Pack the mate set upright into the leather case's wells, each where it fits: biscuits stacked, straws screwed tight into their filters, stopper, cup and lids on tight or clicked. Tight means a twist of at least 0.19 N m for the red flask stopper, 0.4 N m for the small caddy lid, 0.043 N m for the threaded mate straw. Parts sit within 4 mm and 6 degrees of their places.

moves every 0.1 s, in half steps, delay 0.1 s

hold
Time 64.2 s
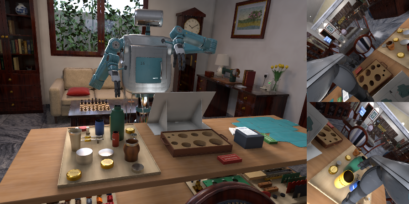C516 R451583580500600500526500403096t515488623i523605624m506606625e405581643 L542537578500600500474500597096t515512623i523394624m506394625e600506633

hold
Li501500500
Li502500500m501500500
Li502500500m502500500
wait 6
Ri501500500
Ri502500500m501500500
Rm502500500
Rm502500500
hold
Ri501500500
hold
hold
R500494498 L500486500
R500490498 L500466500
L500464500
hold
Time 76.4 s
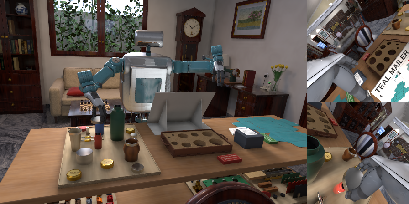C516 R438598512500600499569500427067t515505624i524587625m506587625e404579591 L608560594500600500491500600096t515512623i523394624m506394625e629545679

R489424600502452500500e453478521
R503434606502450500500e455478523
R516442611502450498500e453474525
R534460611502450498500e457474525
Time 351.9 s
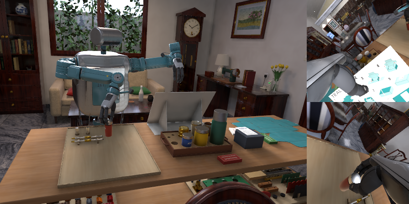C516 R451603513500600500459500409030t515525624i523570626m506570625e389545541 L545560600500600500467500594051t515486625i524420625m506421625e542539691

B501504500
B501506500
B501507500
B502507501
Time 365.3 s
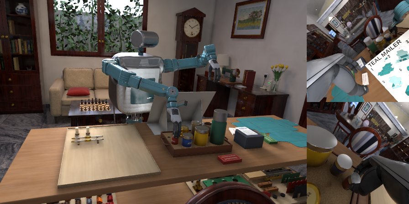C516 R539620520500600497509497400030t516524624i525570625m506569625e468557567 L610560620500600500466500594051t515486625i524420625m506421625e606539711

Rt500499500i501501500m500502500
Rt500499500i500502500m500502500
Rt500498500i500502500m500502500
Rt500492500i499508500m500508500
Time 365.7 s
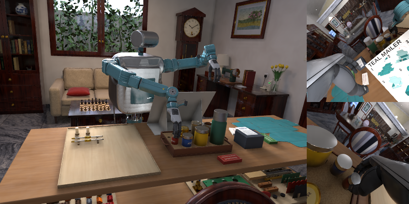C516 R539620520500600497509497400035t516522624i525572625m506572625e468557567 L610560620500600500466500594051t515486625i524420625m506421625e606539711

Rt500494500i499506500
Ri499503500m500504500
Rt499500500m500499500
Ri500499500
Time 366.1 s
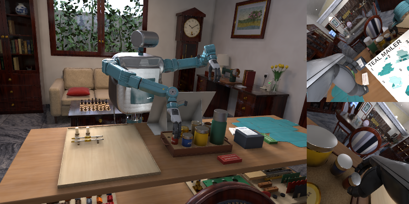C516 R539620520500600497509497400047t515516624i524578625m506578625e468557567 L610560620500600500466500594051t515486625i524420625m506421625e606539711

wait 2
R500478500
R500458500
R500450500
R500458500
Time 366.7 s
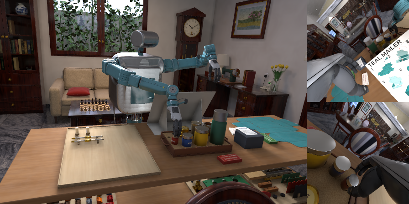C516 R539616520500600497509497400046t515516624i524577625m506577625e467555566 L610560620500600500466500594051t515486625i524420625m506421625e606539711

R500476500
hold
hold
hold
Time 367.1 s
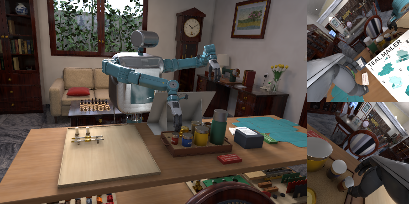C516 R539610520500600497509497400046t515516624i524577625m506577625e467552566 L610560620500600500466500594051t515486625i524420625m506421625e606539711

B499498500
B497491499
B494481498
B491471497
B488463496
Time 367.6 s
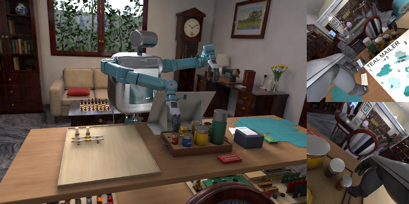C516 R536610519500600497508497400046t515516624i524577625m506577625e463552565 L606560619499600499466500594051t515486625i524420625m506421625e602539710

B485455495
B483448494
B481443494
B480440493
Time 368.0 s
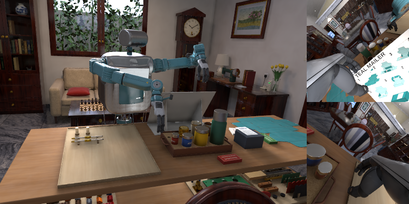C516 R513610514500600497507497400046t515516624i524577625m506577625e441552561 L585560613499600499468500595051t515486625i524420625m506421625e583539704

B480438493
B479436493
B479437493
B480440493
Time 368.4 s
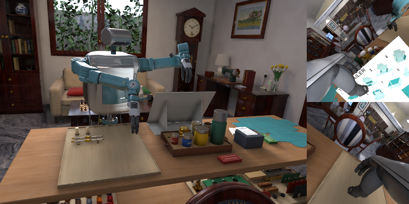C516 R482610507500600497505497400046t515516624i524577625m506577625e411552556 L556560605500600500470500595051t515486625i524420625m506421625e555539695

B482444494
B483448494
B485455495
B488463496
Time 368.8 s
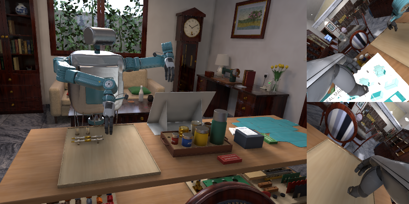C516 R452610501500600497503497400046t515516624i524577625m506577625e382552551 L528560598500600500472500596051t515486625i524420625m506421625e530539688

B491471497
R506500501 B494480498
B497490499
hold
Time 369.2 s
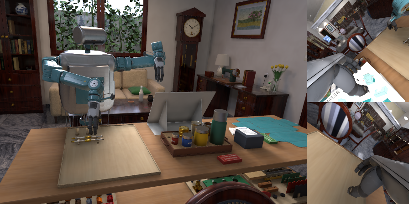C516 R436610499500600497502497400046t515516624i524577625m506577625e367552549 L513560594500600500473500596051t515486625i524420625m506421625e516539685

hold
hold
hold
hold
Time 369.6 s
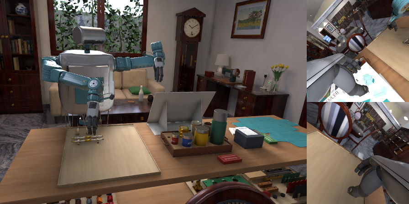C516 R436610499500600497502497400046t515516624i524577625m506577625e367552549 L513560594500600500473500596051t515486625i524420625m506421625e516539685

hold
L497502497
L479512486
R497498500 L458524470
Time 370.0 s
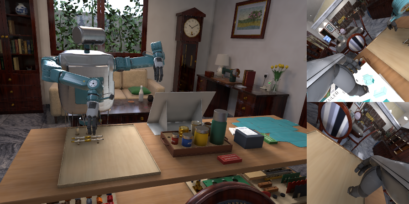C516 R436610499500600497502497400046t515516624i524577625m506577625e367552549 L513560594500600500473500596051t515486625i524420625m506421625e516539685

R480488504500494500500 L434538453
R461474509500484500500 L415548440t500497500i500503500m500502500
R438462512502466499500 L402554433t500491500i500508500m500508500
R421452518503448500500t500503500i500497500m500498500 L399558433t500488500i500512500m500512500e495480411
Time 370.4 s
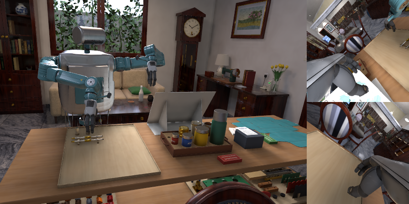C516 R432608500500600497507497400046t515516624i524577625m506577625e360550547 L500567585500600500473500596050t515486625i524421625m506421625e517537676

R412448522501438502500t500505500i500495500m500496500 L400560432t501491498i499504499m500504499e490486402
R411446524501434502500t500505500i500495500m500496500 L402560433t500500499i500501500m500501500e481490394
R408446523503434500500t500505500i500495500m500496500 L402562433t500498500i500503500m500502500
R407446522503434500500t500504500i500496500m500496500 L403562432500498500500t501488497i499507499m500507498
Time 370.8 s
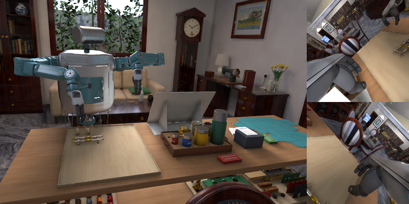C516 R415597504500600497546497411038t515520624i524573625m506574625e332544542 L480580571500600500473500596032t516475623i524429625m506429625e515535655

R405446523503434500500t501509498i499496499m500496499 L402562433t500501500i500500501m500501500
R405450523503434500500t500501500i500499500m500499500 L403564435t500499500i500500501m500501500
R404450522501434502500t500507498i499496499m500497499 L406566435t501488497i500507498m500506498e441528399
R406454520501434502500t501516496i499491498m500492498 L407568434t500502501i500501500m500500501e433530405
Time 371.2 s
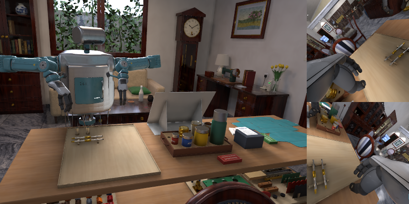C516 R396587508501600499581498441027t516527624i524569625m506569624e307542547 L459593557500600501472499596026t516473623i524431626m506432624e506538631

R407458522501434502500t500498501i500501501m500500501 L408570435t500497500i500503499m500502500e425538411
R407464522504436502500 L411572438t499508502i500496501m500496502e420542421
R411476521504440502500i501506501 L420570444m500498501e421544435
R421490518501448502500 L431566450e427544449
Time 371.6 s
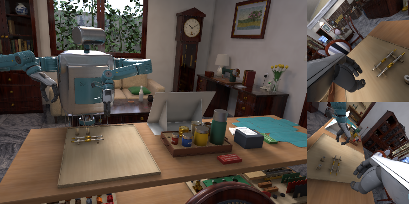C516 R376578513500600499599499483024t516529624i523567625m506568625e294543554 L440607543500600501472499596019t516469623i523435625m506435624e490545612

R443510513501466502500 L444564460e437542461
R465524508501482502500 L456560469
R485520504 L475552479
L488544489
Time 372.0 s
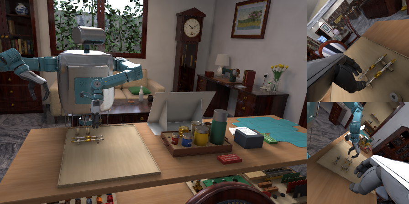C516 R364579516500600499600500509029t515525625i524569625m506569625e289545557 L427621535500600501472499596026t515473624i523433625m506433625e476554603

L497526497
L499510498
hold
L500500500
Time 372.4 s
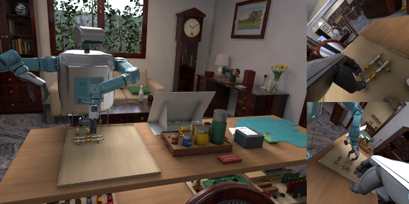C516 R364580516500600500599500510029t515525625i524569625m506569625e289545557 L426627533500600500472500596026t515473624i523433625m506433625e473558602

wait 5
R500500500500498500500
hold
hold
L500514500500498500500
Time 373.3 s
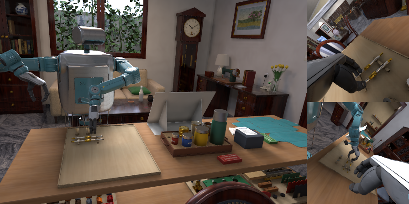C516 R364580516500600500599500511029t515525625i524569625m506569625e289545557 L426627533500600500472500596026t515473624i523433625m506433625e474558602

L501528502t500498500i500502500m500503500
L500530503t500496500i500504500m500505500
L500524500
L500518500t500499500i500501500m500501500
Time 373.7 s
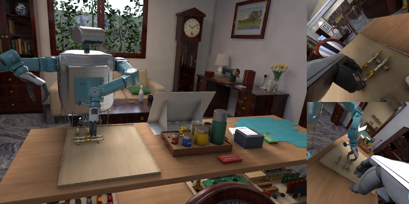C516 R364580516500600500599500511029t515525625i524569625m506569625e289545557 L426631534500600500471500596022t515472624i523435625m506435625e473561602

L500518500t500495499i500502500m500502499
L500516500t500501500i500499500m500501500
L500512500t500498499i500502499m500502499
L500508500t500501501i500501500m500499500
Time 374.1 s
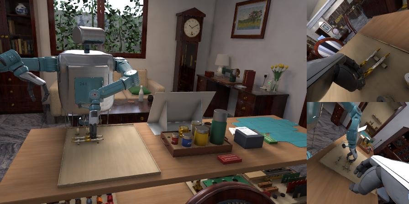C516 R364580516500600500599500511029t515525625i524569625m506569625e289545557 L426635533500600500471500596016t515468624i523437625m506438625e472563603

Lt500499500m500501500
Lt500496499i500502500m500502499
Lt500499500i500501500m500501500
Lt500498501i500504501m500504501
Li500504500m500503501
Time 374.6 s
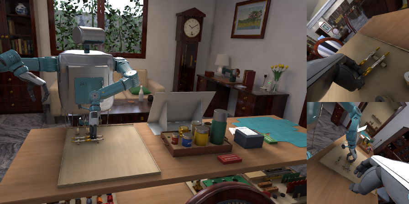C516 R364580516500600500599500511029t515525625i524569625m506569625e289545557 L426636533500600500471500596012t515466623i523439625m506440624e472564603

Lt500497500i500505500m500504500
Lt500495500i500506500m500505500
Lm500505500
Lt500499500i500502499m500501499
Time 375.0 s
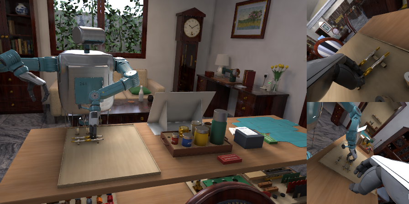C516 R364580516500600500599500511029t515525625i524569625m506569625e289545557 L426636533500600500471500596006t515464624i524443626m506443626e472564603

Lt500496498i499503498m500502498
Lt501492497i499504498m500504497
Lt501491497i499505498
hold
